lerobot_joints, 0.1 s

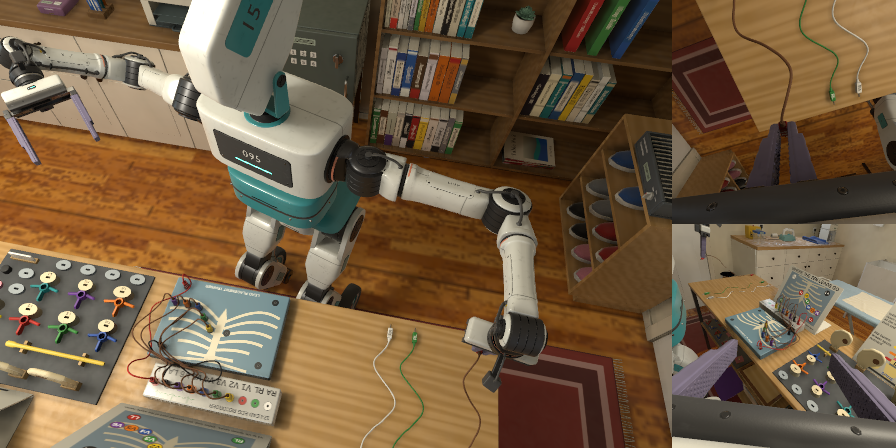R joints 138 115 -100 98 -42 99 -55, 309 -431 352, 42 79 -44, 88 -47 0, 128. L joints 89 102 -77 89 -91 115 -6, 232 626 203, -22 -3 -98, 13 -99 0, 11. Torso joints 320. Base. Camera 639 459 1145, -48 -24 -84, -47 88 2
{"right_j1.pos": 137.7, "right_j2.pos": 115.2, "right_j3.pos": -100.2, "right_j4.pos": 97.9, "right_j5.pos": -42.3, "right_j6.pos": 99.4, "right_j7.pos": -55.0, "right_grip.pos": 100, "left_j1.pos": 89.3, "left_j2.pos": 101.6, "left_j3.pos": -76.7, "left_j4.pos": 88.7, "left_j5.pos": -91.4, "left_j6.pos": 115.1, "left_j7.pos": -5.9, "left_grip.pos": 8, "t1.pos": 320.4, "forward.pos": 0.0, "left.pos": 0.0, "turn_left.pos": 0.0}

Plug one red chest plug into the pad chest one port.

{"right_j1.pos": 137.6, "right_j2.pos": 114.9, "right_j3.pos": -99.8, "right_j4.pos": 97.8, "right_j5.pos": -42.1, "right_j6.pos": 99.5, "right_j7.pos": -54.8, "right_grip.pos": 100, "left_j1.pos": 83.4, "left_j2.pos": 103.1, "left_j3.pos": -63.7, "left_j4.pos": 89.9, "left_j5.pos": -89.1, "left_j6.pos": 115.1, "left_j7.pos": -9.5, "left_grip.pos": 0, "t1.pos": 317.8, "forward.pos": 0.1, "left.pos": -0.1, "turn_left.pos": 0.0}
